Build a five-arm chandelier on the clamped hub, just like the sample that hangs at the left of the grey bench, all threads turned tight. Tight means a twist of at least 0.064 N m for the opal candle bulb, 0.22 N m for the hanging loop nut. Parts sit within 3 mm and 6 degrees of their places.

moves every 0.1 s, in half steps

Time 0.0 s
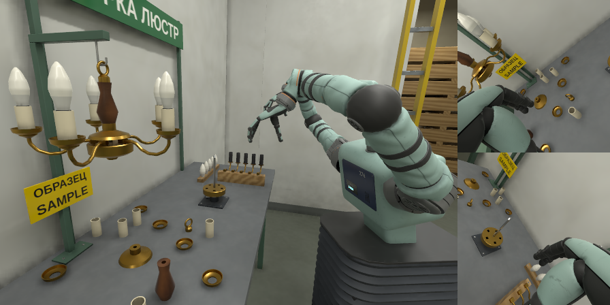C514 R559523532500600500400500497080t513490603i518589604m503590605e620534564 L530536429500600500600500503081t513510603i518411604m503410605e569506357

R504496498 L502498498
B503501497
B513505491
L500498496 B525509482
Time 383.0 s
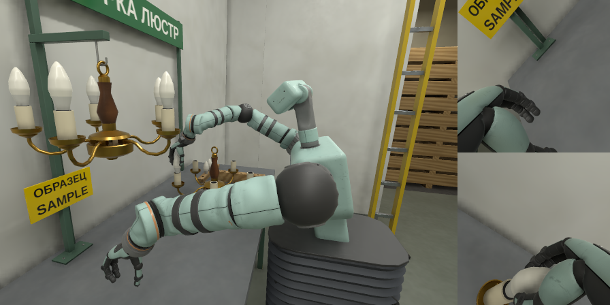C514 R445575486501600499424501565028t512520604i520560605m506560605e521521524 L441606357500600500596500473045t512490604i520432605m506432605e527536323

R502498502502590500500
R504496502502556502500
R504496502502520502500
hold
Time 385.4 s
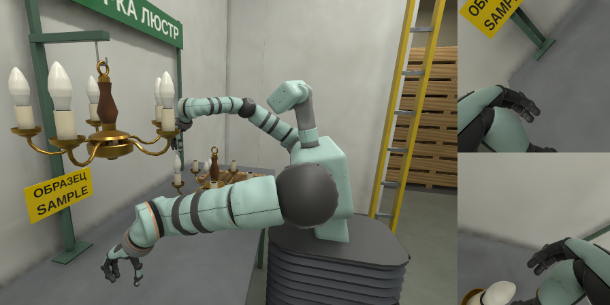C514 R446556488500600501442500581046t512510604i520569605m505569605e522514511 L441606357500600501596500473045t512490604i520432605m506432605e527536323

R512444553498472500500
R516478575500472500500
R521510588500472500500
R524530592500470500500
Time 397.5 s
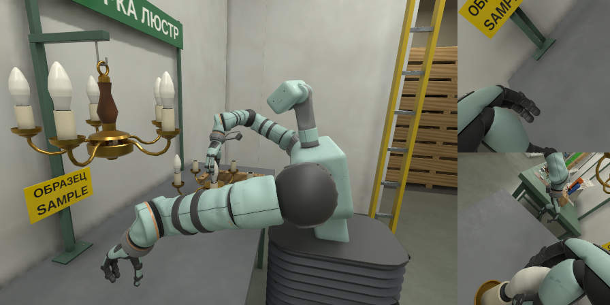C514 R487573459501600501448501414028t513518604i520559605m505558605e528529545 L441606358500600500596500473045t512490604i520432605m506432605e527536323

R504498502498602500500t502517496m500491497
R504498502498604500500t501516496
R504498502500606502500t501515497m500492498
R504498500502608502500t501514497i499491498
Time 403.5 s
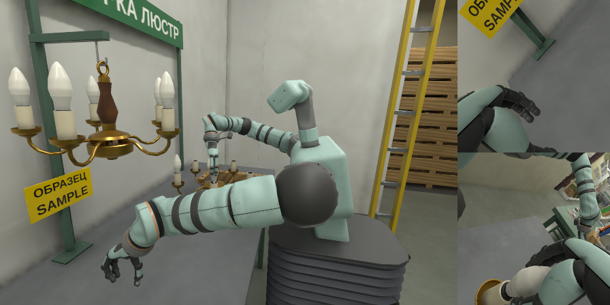C514 R487573459499600500510501401035t513515605i520563606m505563605e523539543 L441606358500600500596500473045t512490604i520432605m506432605e527536323

R504498500498442498500t500505500i500494500m500495500
R504498500500486498500t500501500i499499500m500499500
R504498502502538500500t500506499i499497499m500498499
R504496502502578500500t501513497i499494498m500496498
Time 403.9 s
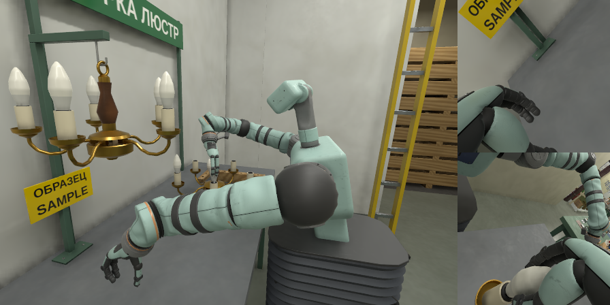C514 R487574459500600501506501400030t512518605i520560605m505561605e521541541 L441606358500600500596500473045t512490604i520432605m506432605e527536323

R504496502500594500500t502519495i499491498m500492497
R502496502498598500500t502517495
R504494500498598502500t502518495i499490498m500491498
R504494500498598502500i499489498e534408478
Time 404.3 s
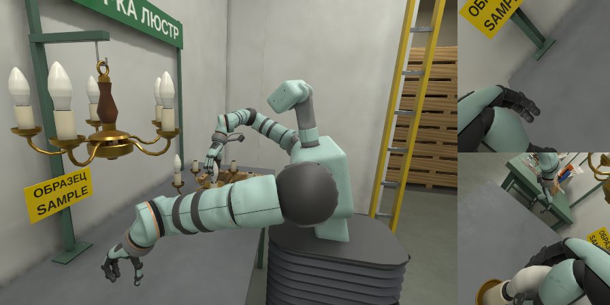C514 R487574459500600501437501422027t512520604i520560605m505560605e529527545 L441606358500600500596500473045t512490604i520432605m506432605e527536323

R504494500498596500500
R504494500500596500500
R502494500500598502500
R502494500500600502500t503515496i498492498m500492498
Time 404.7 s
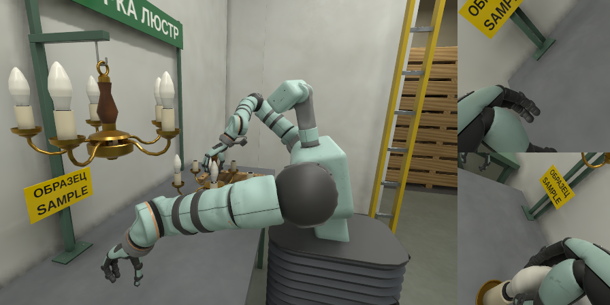C514 R487574459501600500401501484027t512519604i521559605m505559605e534509533 L441606358500600500596500473045t512490604i520432605m506432605e527536323

R504494500500598502500t503514497m500493498
R502494500502598502500t502510498i499494499m500495499
R502494500502598500500t500504500i500498500m500498500
R504494500502592500500t499500500i501500500m500501500
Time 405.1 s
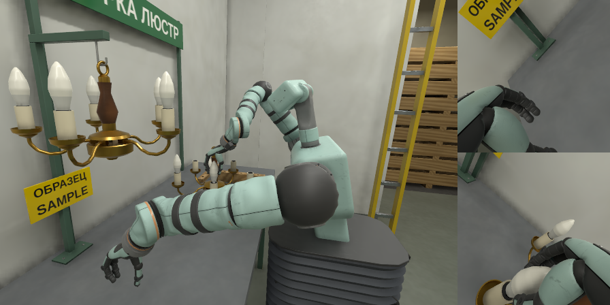C514 R487574459501600499416501554029t512518605i521560606m505560605e538496508 L441606357500600500596500473045t512490604i520432605m506432605e527536323

R504494500502558502500t500499500i500501500m500501500
R502494500500514502500t500499500i500502500m500502500
R502496504500462500500t501498500i500502500m500502500
R504498504500422500500t500495499i500506499m500505499
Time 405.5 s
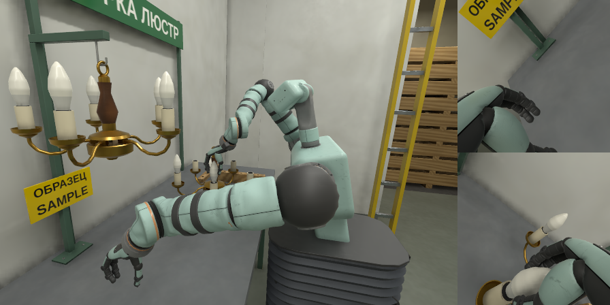C514 R487574458501600500414500550034t512516605i521562606m505563606e539495504 L441606357500600501596500473045t512490604i520432605m506432605e527536323

R502498504500406500500t501496500i500505500
R502498502500402500500i499503500m500503500
R502498502498402500500
R502498502498404500500
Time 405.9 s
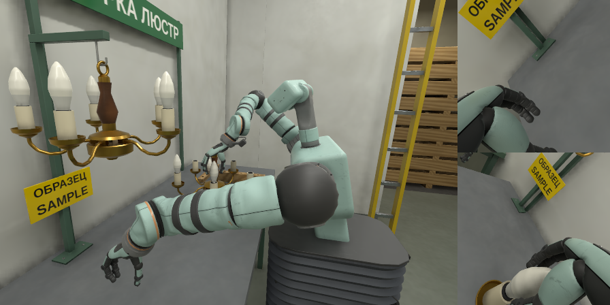C514 R487574459501600500402501479041t512513605i520566606m505567605e534506529 L441606358500600501596500473045t512490604i520432605m506432605e527536323

R502498502500404500500
R502498502500402500500
R502498502498402498500
R500498502498404498500
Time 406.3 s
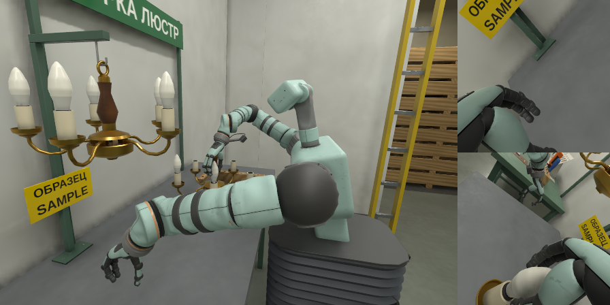C514 R487574459500600501441501419041t513513605i520566606m505567605e531523544 L441605358500600500596500473045t512490604i520432605m506432605e527536323

R500498502498402500500
R502498500498402498500t500504500i500497500m500497500
R504498500498402498500t500506500i500495500m500495500
R504498500498408498500i500494500m500495500
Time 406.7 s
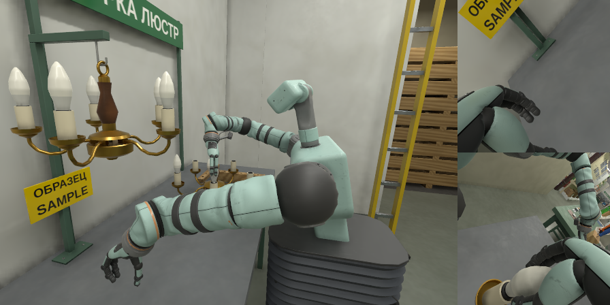C514 R487574459499600500510500401034t513516605i520563606m505563605e523539543 L441606358500600500596500473045t512490604i520432605m506432605e527536323

R504498500500442498500t500505500i500494500m500495500
R504498500500480498500t500501500i500498500m500499500
Rt501508498i499496499m500497499
Rt501516496i499493498m500494498
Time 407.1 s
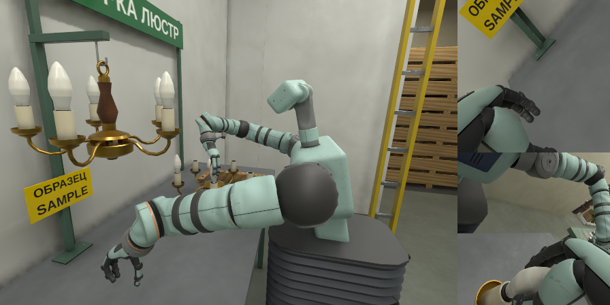C514 R487574459500600500527500404030t513518604i520561606m505561605e519542539 L441606358500600500596500473045t512490604i520432605m506432605e527536323

R502498502500506500500t502519495i499491498m500492497
R502496500500540500500
R504496500500578500500t501519495i499490498m500491497e534460537
R504496502500594502500
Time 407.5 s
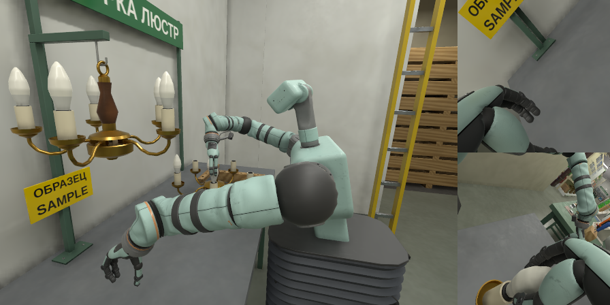C514 R487574459500600501488501401028t513520604i520560605m505560605e523538543 L441606358500600500596500473045t512490604i520432605m506432605e527536323

R504496502500598502500
R502496500500596500500
R502496500498596500500
R502496502498598502500
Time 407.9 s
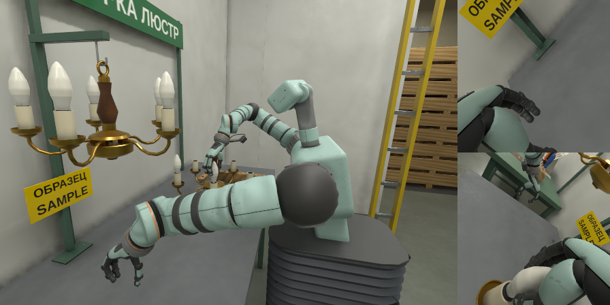C514 R487574459501600500424501435028t512520604i520560605m505560605e531521543 L441606358500600500596500473045t512490604i520432605m506432605e527536323

R502496502500598502500t503518495m500492498
R502496500500596500500t503517496i499492498
R502496500500596500500
R502496502502598502500t502516496
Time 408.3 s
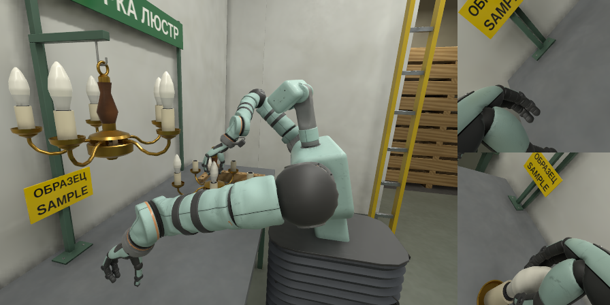C514 R487574459501600499400501503028t513519604i521559605m506560605e535504527 L441606358500600500596500473045t512490604i520432605m506432605e527536323

R502494502502598502500t502512497i499494499m500495499
R502494500502598500500t500504500i499498500m500498500e510468386
R502496502502590500500t499500500i500501500m500501500
R504496502502556500500t500499500i500501500m500501500
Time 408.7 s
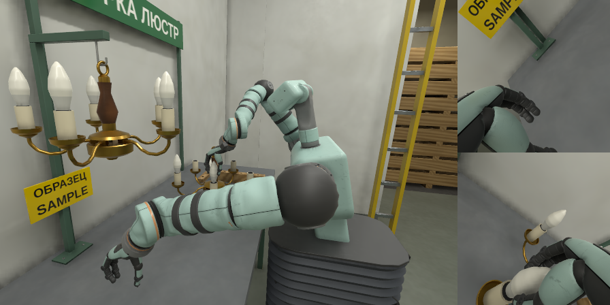C514 R487574459500600499424501565031t512517605i521561606m506561605e538495503 L441606357500600500596500473045t512490604i520432605m506432605e527536323

R504496502502514500500t500499500i500502500m500502500
R504496502502462500500t500498500i500502500m500502500
R504496502500422500500t500495500i500505500m500505500
R502498504500406500500
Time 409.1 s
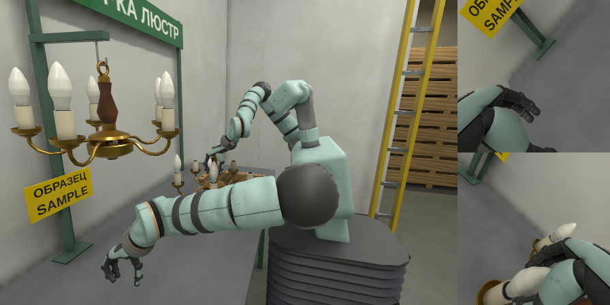C514 R487574458501600500406501534038t512514605i521564606m506565605e537497510 L441605358500600500596500473045t512490604i520432605m506432605e527536323

R502498504500402500500t501497500i499503500
R502498502498402500500m499500500
R502498500498402500500m500499500
R502498502500402500500
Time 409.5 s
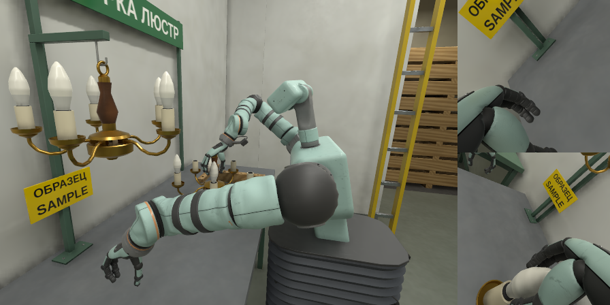C514 R487574458501600501408501462041t513512605i520566606m505566605e533511534 L441606358500600500596500473045t512490604i520432605m506432605e527536323

R502498502500402500500
R502498502498404500500
R500498502498404498500
R500498502498402498500
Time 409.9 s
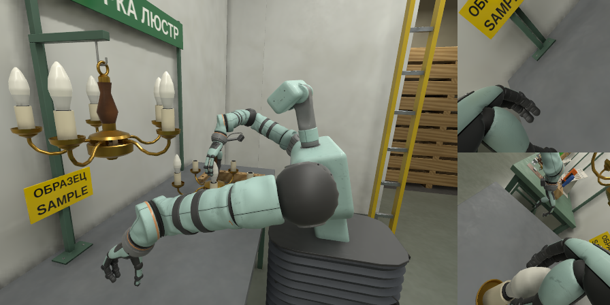C514 R487574459500600502457501410041t513512605i520566606m506566605e529528545 L441605358500600500596500473045t512490604i520432605m506432605e527536323

R502498500498402498500t500503500i500497500m500497500
R502498500498402498500t500505500i500495500m500495500
R504498500498408498500t500506500i500494500m500495500
R504498500498442500500t500505500i500494500m500495500
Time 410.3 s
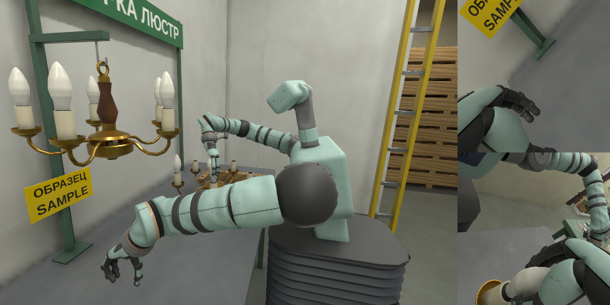C514 R487574459500600500523500403032t513517605i520561606m506562606e520542540 L441606357500600500596500473045t512490604i520432605m506432605e527536323

R504498500500486500500t500502499i500499499m500499499
R504498502500538500500t500508498i500496499m500496498
R504498504500578500500t501516496i499494498m499494497
R504496502500594500500t502519495i499492498m499492497
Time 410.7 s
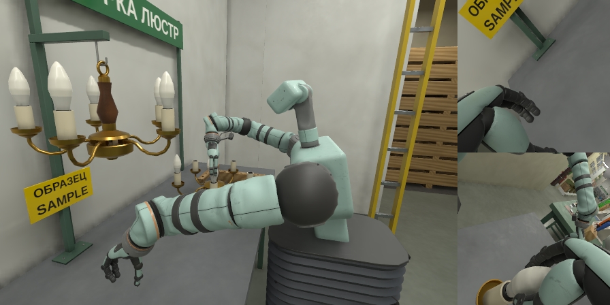C514 R487574459500600501488501401028t512519604i520560605m505560605e523540544 L441605358500600500596500473045t512490604i520432605m506432605e527536323

R502496500498596500500i499491498m499491497
R502494500498598500500m500491498
R504494500498598500500i499491498
R504494500500596500500
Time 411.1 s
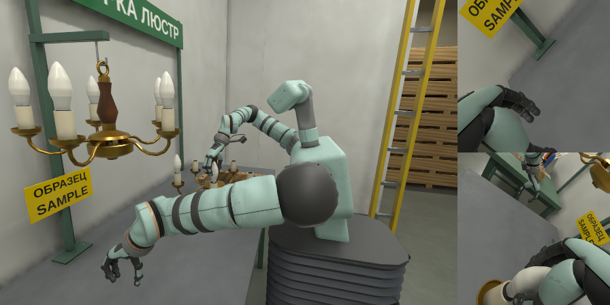C514 R487574459501600500424501435028t513519604i520560605m505560605e530523544 L441606358500600500596500473045t512490604i520432605m506432605e527536323

R504494500500596500500
R504494500500598502500
R504494500500598502500e516420400
R502494500502596502500
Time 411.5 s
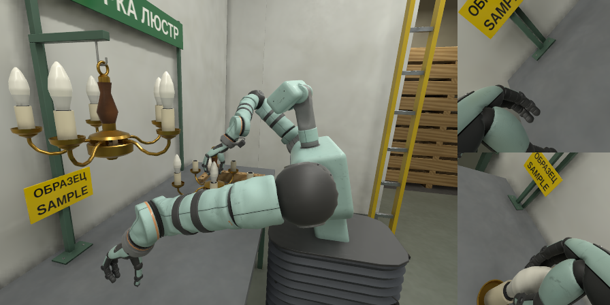C514 R487574459501600499400501503028t512519604i520560605m505560605e534505528 L441606358501600500596500473045t512490604i520432605m506432605e527536323

R502494502502598502500t502513497i499493499m500493498
R502494502502598502500t500505499i500498499m500498499
R504494500502590500500t500499500i500501500m500501500
R504494500500556500500i500501500m500502500
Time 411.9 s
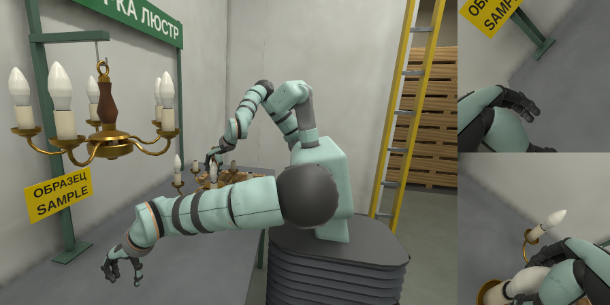C514 R487574458500600499424501564031t512518604i520561605m505562605e539495503 L441606357500600500596500473045t512490604i520432605m506432605e527536323

R502494502500520502500t500498500i500502500m500502500
R502496504t500498500i500502500m500502500
R504498502502500500500t500496500i500504500m500503500
Ri500502500
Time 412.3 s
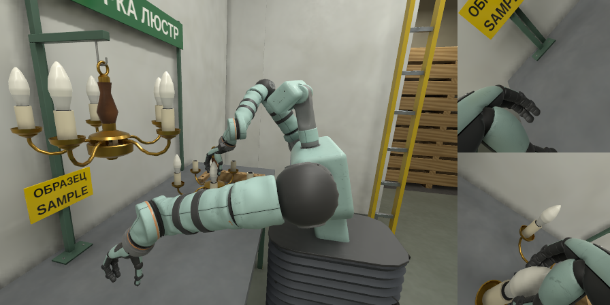C514 R487574459500600500426500568037t512515604i520564605m505564605e539495500 L441605358500600500596500473045t512490604i520432605m506432605e527536323

Rt500497500m500502500
Ri500501500
hold
R502496504500478500500
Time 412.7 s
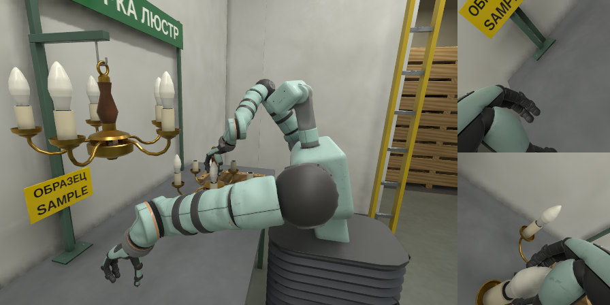C514 R487574458500600500425500566040t512513604i520565605m505566605e539495499 L441606357500600500596500473045t512490604i520432605m506432605e527536323

R502496504500438500500
R502498502498412500500
R502498504498404500500
R502498504500404500500
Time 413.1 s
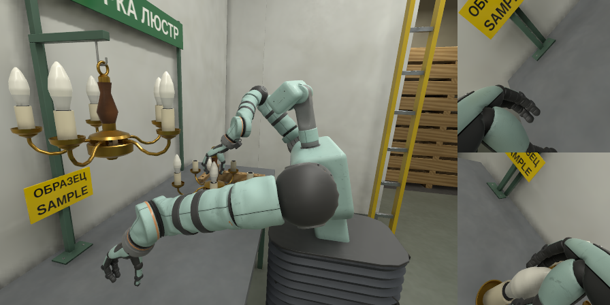C514 R487574459500600500400500507040t512513604i520565605m505566605e536501520 L441605358500600500596500473045t512490604i520432605m506432605e527536323

R502498502500404500500i500501500
R504498500498402500500
R502496502498402498500
R500496504498402498500
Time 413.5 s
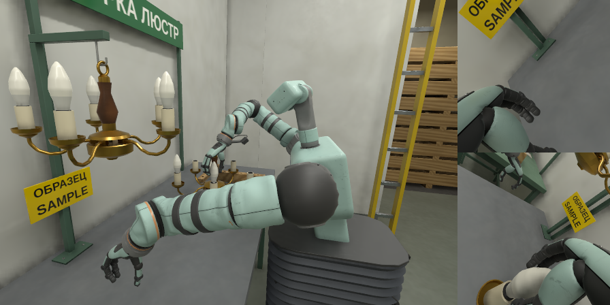C514 R487574459501600501421501438040t512513604i520566605m505566605e532517540 L441606358500600500596500473045t512490604i520432605m506432605e527536323

R500498502498402500500
R502498502498404500500
R502498502498404498500
R502498500498402498500t501505500i500495500m500495500
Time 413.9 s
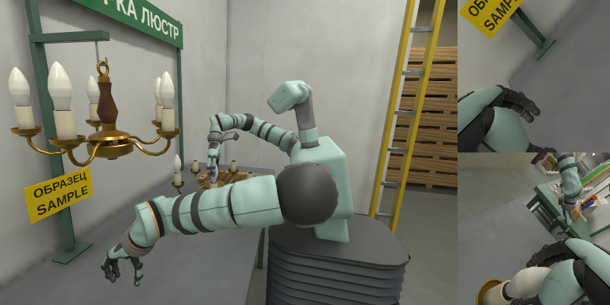C514 R487574459500600501483501401040t512513604i520566605m505566605e526534545 L441606358500600500596500473045t512490604i520432605m506432605e527536323

R502498500498402498500
R504498500498422500500m500495500
R504498500498462500500t500504500i500496500m500498500
R504496502500512500500t500501500i500499500
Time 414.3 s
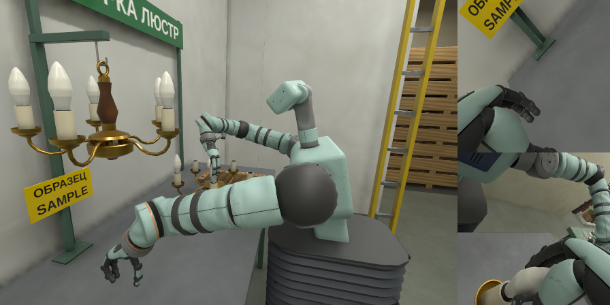C514 R487574459500600500525500403031t513517604i520561605m505561605e519543539 L441606357501600500596500473045t512490604i520432605m506432605e527536323

R504496502502562500500t500506499i499498500m500497499
R504498502500590500500t501513497i499495499m500493498e538452536
R504498502498596500500t502518495i499492498m500491497
R504496502498596500500t502517496
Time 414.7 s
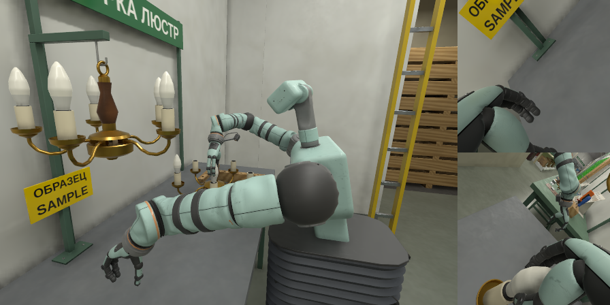C514 R487574459500600501461501408028t513519604i520560605m506560605e526533546 L441605358500600500596500473045t512490604i520432605m506432605e527536323

R502496500498596500500t502517496i499491498m499490497
R502496500500598500500
R504494500500598500500
R504494500500598502500
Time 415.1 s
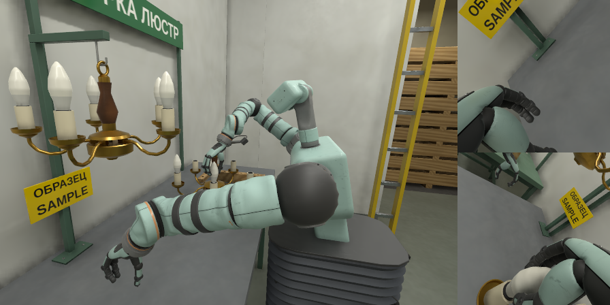C514 R487574459501600500409501458028t513519604i520560605m505560605e532515539 L441606357500600500596500473045t512490604i520432605m506432605e527536323

R502496500500598502500
R502496500500598502500
R502494502500598502500
R502494502502598502500t501509498i499496499m500495499
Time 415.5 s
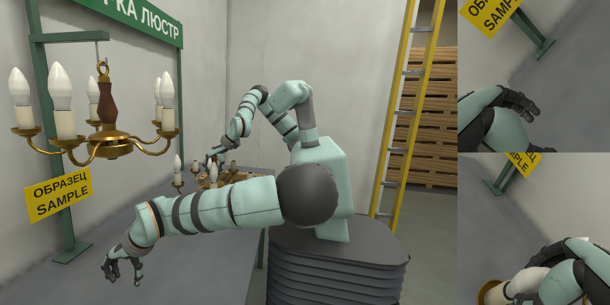C514 R487574459501600499404501529028t513519604i520560605m505560605e536500518 L441606357500600500596500473045t512490604i520432605m506432605e527536323

R502496502502598502500t499500500i500499500m500499500
R504496502502576502500t500499500i500501500m500501500
R504494502500538502500t500499500i500502500m500502500
R502496502500488500500t500498500i500502500m500502500
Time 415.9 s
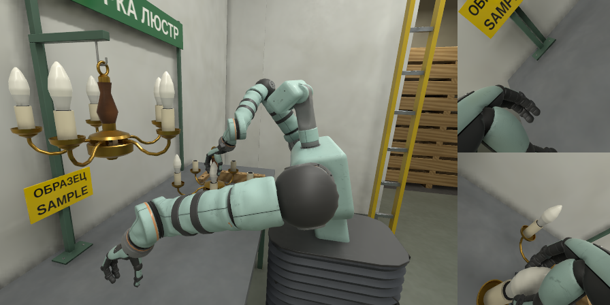C514 R487574458500600500425500566032t513517604i520562605m505562605e539494500 L441606357501600501596500473045t512490604i520432605m506432605e527536323

R502496504500440500500t500497500i500503500m500502500
R504498504500412500500t500496500i500503500m500503500
R504498502500404500500
R502498502500404502500m500502500
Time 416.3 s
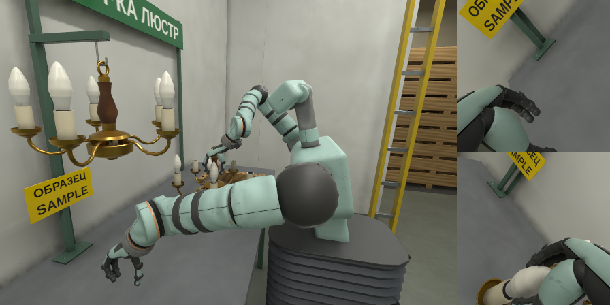C514 R487574459501600500400501507039t512514604i520565605m505565605e536500519 L441605358500600500596500473045t512490604i520432605m506432605e527536323

R500498502498402500500i500501500
R502498502498402500500m501501500
R502496502498402500500
R502496502500404500500
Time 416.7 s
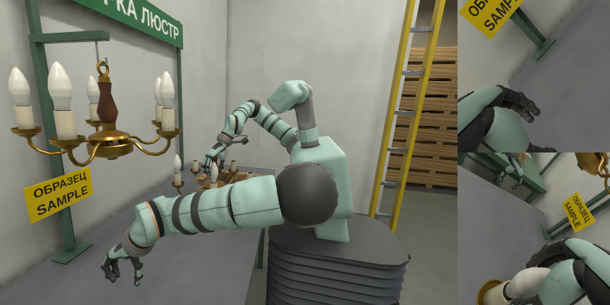C514 R487574459500600501422501438040t512513604i520565605m506566605e532516540 L441605358500600500596500473045t512490604i520432605m506432605e527536323

R500498502498404500500
R500498502498402498500
R502498502498402498500
R502500500498402498500t500505500i500495500m500495500
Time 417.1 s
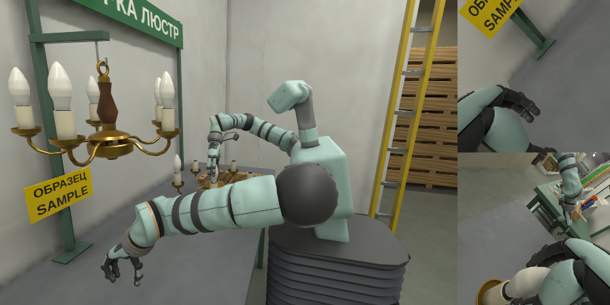C514 R487574459500600501483501401040t512513604i520565605m506566605e526534545 L441606358500600500596500473045t512490604i520432605m506432605e527536323

R502498500500402498500
R504498500498424498500t500505500m500495500
R504498500498462498500t500504500i500501500m500499500
R504496502500490500500i499499500m500498499
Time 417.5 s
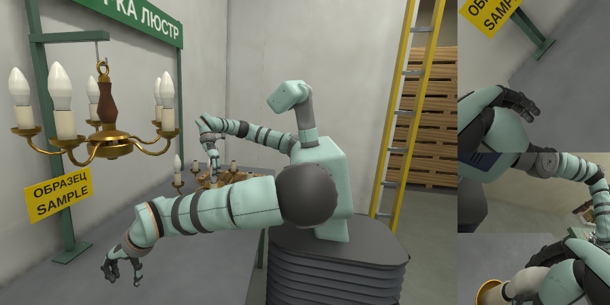C514 R487574459500600500527500404032t513517604i520562605m506562606e519543539 L441606357500600500596500473045t512490604i520432605m506432605e527536323

R504496502t501510498i499495499m500495498
Rt501516496i499491499m499491497
R502498500500522500500t502517495m499491497
R502498500500562500500t501518495i499491498m500490497e527468531
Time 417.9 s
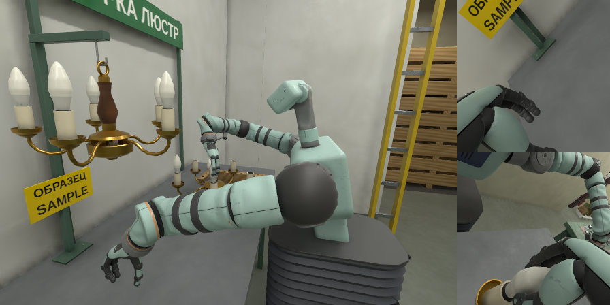C514 R487574459500600500514500401028t513519604i520560605m505560605e520542540 L441606358500600500596500473045t512490604i520432605m506432605e527536323

R504498502500588500500t501512497i499494499m500493498
R504498502500596500500t500514497i499493499
R504498502500598500500t501516496m500491498
R502498502498596502500t501518495i499491498
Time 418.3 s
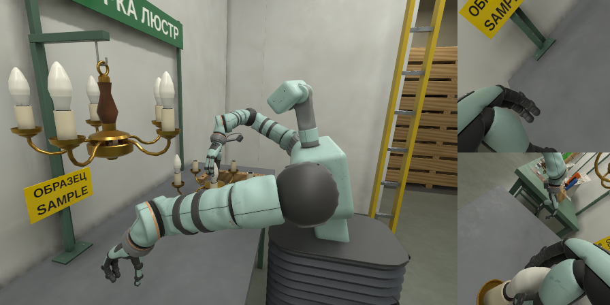C514 R487574459501600501445501417028t512519604i520560605m505560605e529528545 L441606357500600500596500473045t512490604i520432605m506432605e527536323

R502498502498596502500m500490497
R504496502500598500500
R504496500500598500500
R502498500500596502500
